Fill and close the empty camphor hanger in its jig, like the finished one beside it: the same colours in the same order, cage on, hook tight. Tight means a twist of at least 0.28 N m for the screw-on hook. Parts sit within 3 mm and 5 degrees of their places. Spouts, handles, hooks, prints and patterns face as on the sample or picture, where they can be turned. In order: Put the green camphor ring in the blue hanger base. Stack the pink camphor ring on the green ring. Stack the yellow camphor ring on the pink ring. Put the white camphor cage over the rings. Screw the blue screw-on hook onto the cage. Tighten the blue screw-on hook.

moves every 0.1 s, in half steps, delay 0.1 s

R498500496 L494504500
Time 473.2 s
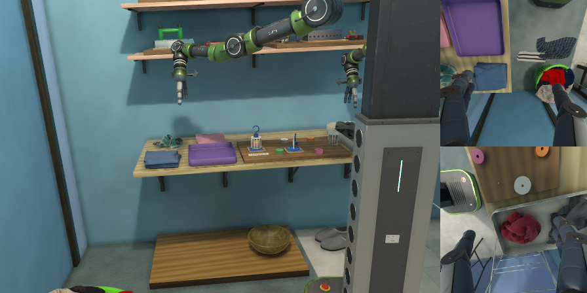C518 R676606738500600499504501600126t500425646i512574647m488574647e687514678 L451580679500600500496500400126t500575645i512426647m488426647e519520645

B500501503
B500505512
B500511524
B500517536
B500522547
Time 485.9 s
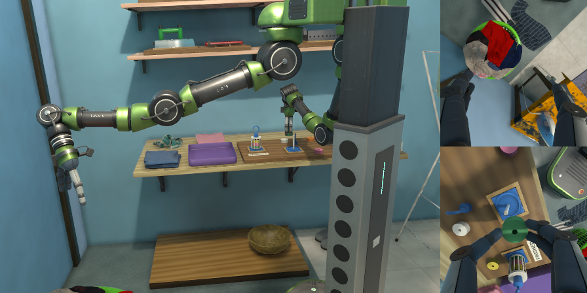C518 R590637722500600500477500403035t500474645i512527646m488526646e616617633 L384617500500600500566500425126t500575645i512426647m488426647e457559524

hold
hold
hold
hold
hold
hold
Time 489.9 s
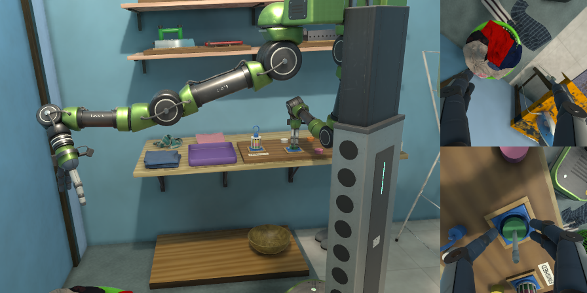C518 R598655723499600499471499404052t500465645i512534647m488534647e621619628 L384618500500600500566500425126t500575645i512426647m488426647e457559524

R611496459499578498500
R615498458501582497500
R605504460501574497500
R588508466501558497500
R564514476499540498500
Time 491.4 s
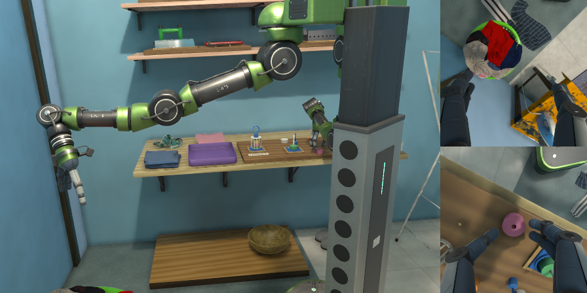C518 R627658712500600500419500441047t500468645i512532647m488532647e626621619 L384618500500600500566500425126t500575645i512426647m488426647e457559524

R498532501
R498526501t500504500i500495500m500495500
R498516501t500504500i500495500m500495500
Rt500504500i500495500m500495500
Rt500499500i500495500m500495500
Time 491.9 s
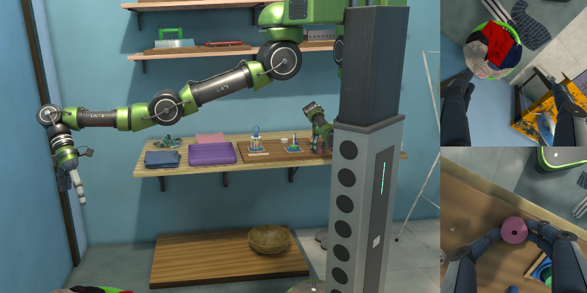C518 R627662712500600500419500441038t500472645i512527647m488527647e626621618 L384618500500600500566500425126t500575645i512426647m488426647e457559524

Rt500502500i500498500m500498500
Rt500507499i500496499m500496499
Rt500512497i500494498m500494498
R496502500i500493498m500493498
R494486500t500512497i500491498m500491498
R486466503t500511497
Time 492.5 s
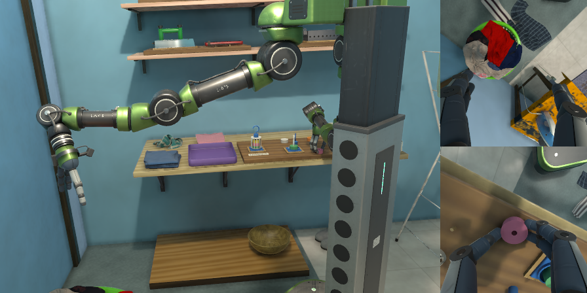C518 R627662712500600500419499441035t500473645i512526647m488526647e626621618 L384618500500600500566500425126t500575645i512426647m488426647e457559524

R465440514500502500500
R440422522500506500500
R415414530500508500500
R398414535500510500500
R388420539500508500500
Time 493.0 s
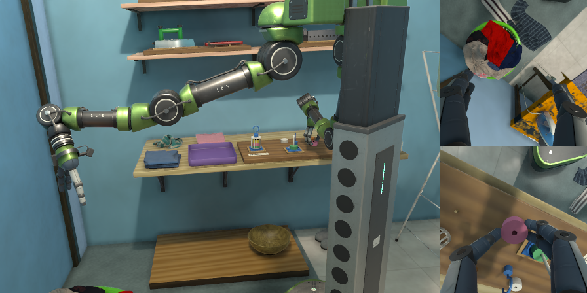C518 R616648716500600500417500444035t500474645i512526647m488526647e622620627 L384617500500600500566500425126t500575645i512426647m488426647e457559524

R387428540500508500500
R398442535500506500500
R414460528498506501500
R439484520
R460504512
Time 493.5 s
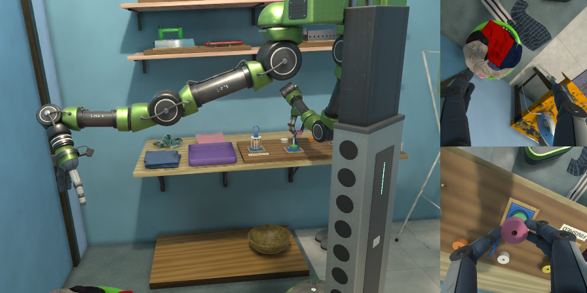C518 R598637723500600500415500448035t500474645i512526647m488526647e614615641 L384618500500600500566500425126t500575645i512426647m488426647e457559524

R479512506
hold
hold
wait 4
R496504502
R496508502503500501500
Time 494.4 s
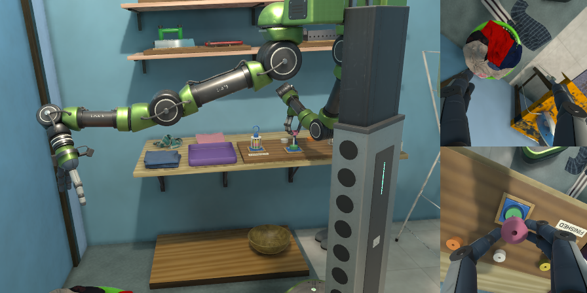C518 R596638723499600500414499448035t500474645i512526647m488526647e613614641 L384618500500600500566500425126t500575645i512426647m488426647e457559524

R496514502
R496516502
R498518501
R498516501
hold
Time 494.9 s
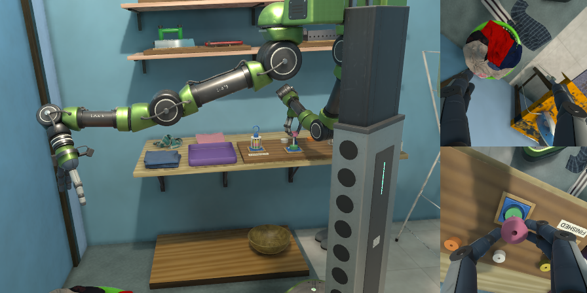C518 R596640724499600501414499448035t500474645i512526647m488526647e613615641 L384618500500600500566500425126t500575645i512426647m488426647e457559524

hold
hold
hold
R497514499
R497528499
R497546499
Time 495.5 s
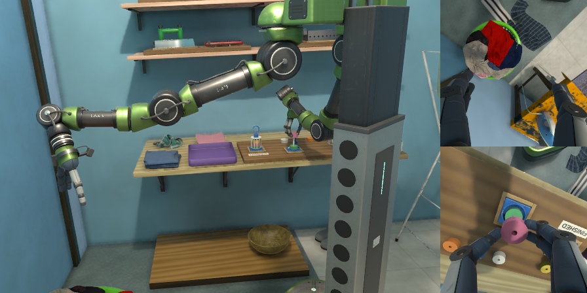C518 R596642724499600501414499448035t500474645i512526647m488526647e613615640 L384618500500600500566500425126t500575645i512426647m488426647e457559524

R497558499
R497562499
R496560502t500508498i500493498m500493498
R496546502t500503500i500498500m500498500
R497532499t500499500i500501500m500501500
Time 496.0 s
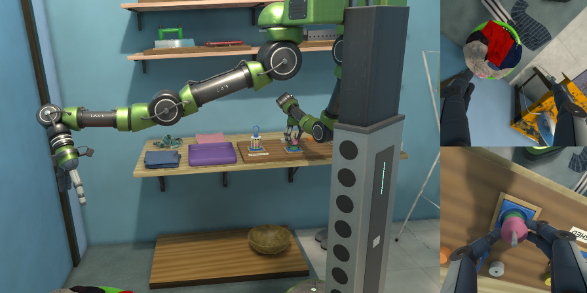C518 R596652724499600501414499448035t500473645i512526647m488526647e614616638 L384618500500600500566500425126t500575645i512426647m488426647e457559524

Rt500498500i500502500m500502500
R497508499t500497500i500503500m500503500
Rt500496500i500504500m500504500
hold
hold
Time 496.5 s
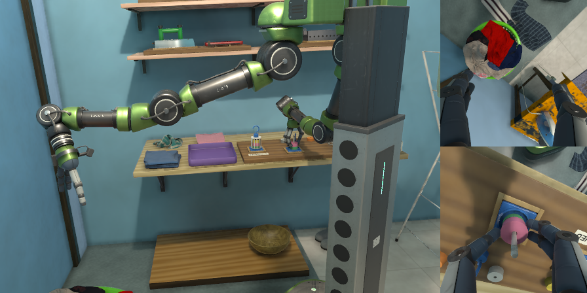C518 R596655724499600501414499448043t500469645i512530647m488530647e615616637 L384618500500600500566500425126t500575645i512426647m488426647e457559524

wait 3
R498488505494504511500t500496500i500504500m500503500
R496476510487510522500
R490472528483530537500i500503500m500503500
R484478545479552545500
R477486561482574552500
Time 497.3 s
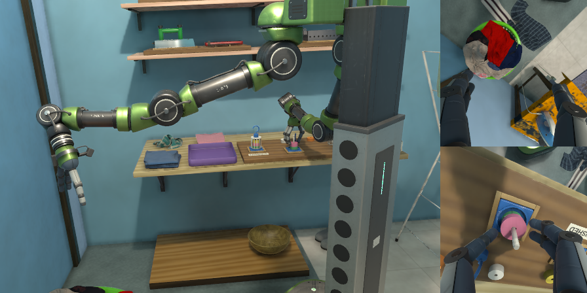C518 R595652725489599496412489453052t500465645i512534647m488534647e615615640 L384618500500600500566500425126t500575645i512426647m488426647e457559524

R475492566486590555500
R474498564492602555500
R475500560499608550500
R473502556504612542500
R470502553509614533500
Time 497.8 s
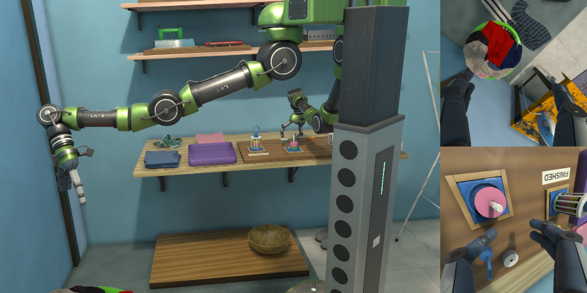C518 R589650738452587510414451514053t500464645i512535647m488535647e618610652 L384617500500600500566500425126t500575645i512426647m488426647e457559524

R465502551508616520500
R459502549506618510500
R453500545502620506500
R450502542501622502500
R448502536495622498500
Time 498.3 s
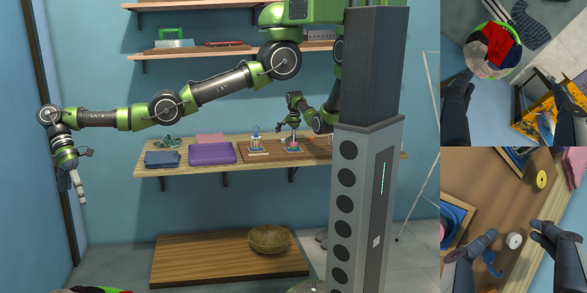C518 R583650748463581546448441562053t500464645i512535647m488535647e616610652 L384618500500600500566500425126t500575645i512426647m488426647e457559524

R444502533488622496500
R440500529480620499500
R437500526475620502500
R437498521473618507500
R436498517473618509500
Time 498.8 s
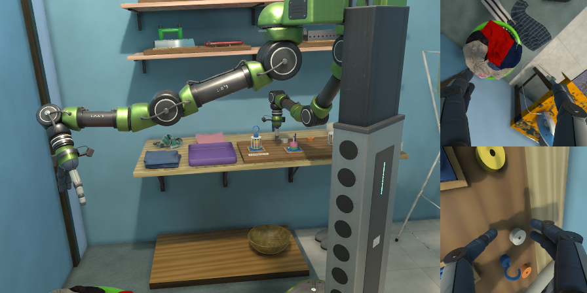C518 R573650756510586550518449584053t500464645i512535647m488535647e602597666 L384618500500600500566500425126t500575645i512426647m488426647e457559524

R435498511474618515500
R434500507475618519500
R433500506477618524500
R430502503482616529500
R427504502486614534500
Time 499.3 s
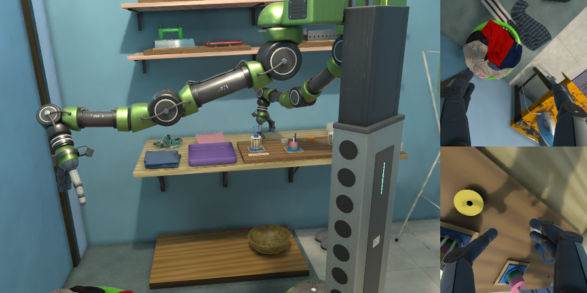C518 R561649758528594518579467551053t500464645i512535647m488535647e594577680 L384618500500600500566500425126t500575645i512426647m488426647e457559524

R425510500489612537500
R427516502494602539500
R435526500498588538500
R452532500503566533500
R470532499504544526500
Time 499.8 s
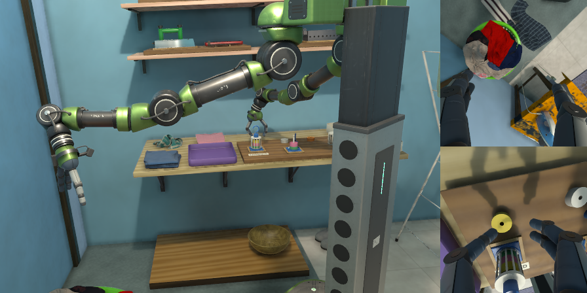C518 R547652758509600499599491487053t500464645i512535647m488535647e595580679 L384618500500600500566500425126t500575645i512426647m488426647e457559524

R485526500
hold
hold
hold
R498502501500500500500
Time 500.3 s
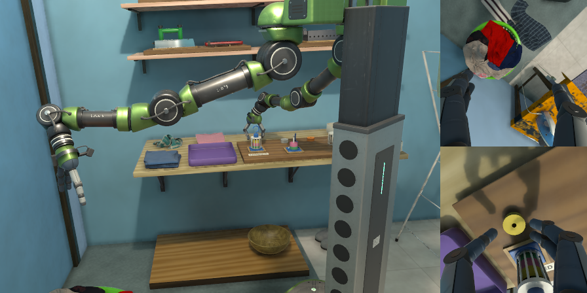C518 R544655758500600500596500473053t500464645i512535647m488535647e596584676 L384618500500600500566500425126t500575645i512426647m488426647e457559524

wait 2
R498512501t500503500i500497500m500497500
R498522501
R498532501i500497500m500497500
R499536498t500503500i500497500m500497500
R499534498t500506499i500495499m500495499
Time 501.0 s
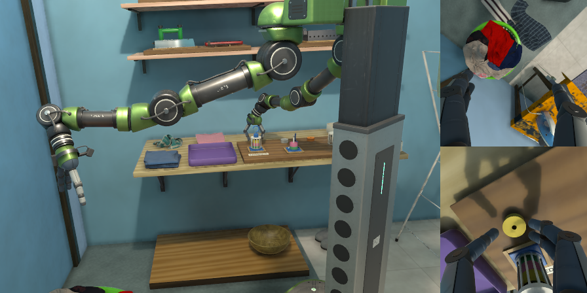C518 R544658758500600500596500473048t500467645i512532647m488532647e596582678 L384618500500600500566500425126t500575645i512426647m488426647e457559524

R499528498t500505500i500495500m500495500
Rt500504500i500495500m500495500
Rt500504501i500495500m500495500
Rt500499500i500501500m500495500
Rt500503499i500498499m500498499
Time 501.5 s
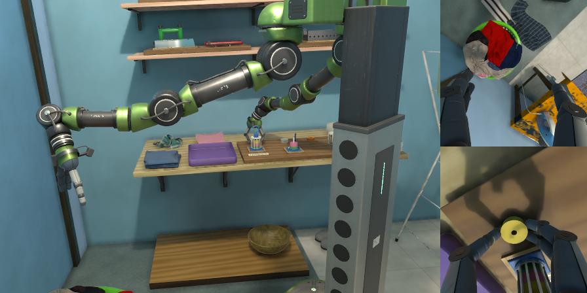C518 R544662758500600500596500473037t500472645i512527647m488526647e595580679 L384618500500600500566500425126t500575645i512426647m488426647e457559524

Rt500508498i500494499m500496499
Rt500510497i500493498m500495498
R499502498t500507498i500495499m500495499
R505492496i500494499
R517478489500498500500t500507499m500494499
R540462475500494500500
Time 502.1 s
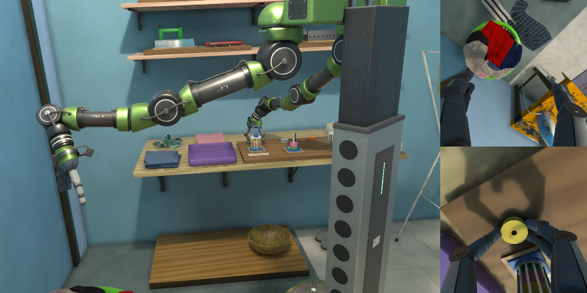C518 R545662758500600500596500473036t500473645i512526646m488526646e595581678 L384618500500600500566500425126t500575645i512426647m488426647e457559524

R566452456500490500500
R590446440500486500500t500508498i500493498
R603442430500484500500t500509497i500492498m500493498
R610442425500480500500t500510497m500492498
R612442424499478498500i500491498m500491498
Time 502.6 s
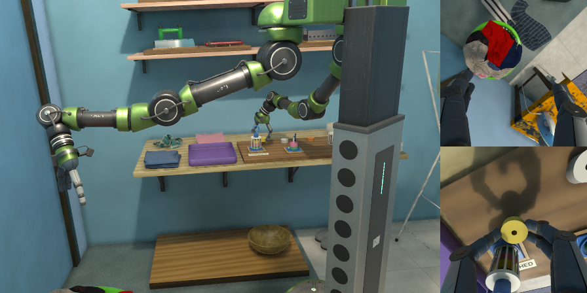C518 R557653750499600500598501479035t500473645i512526646m488526646e605598666 L384618500500600500566500425126t500575645i512426647m488426647e457559524

R614444424499478498500
R614446424497478499500
R612448424497478499500
R609452428497480499500
R595464437497484499500
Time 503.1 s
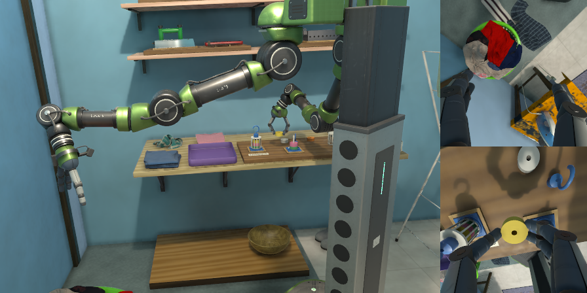C518 R581640733499600501600501495035t500473645i512526646m488526646e618611651 L384618500500600500566500425126t500575645i512426647m488426647e457559524

R580478446497488499500
R556496462
R535510475
R517514489499498498500
hold
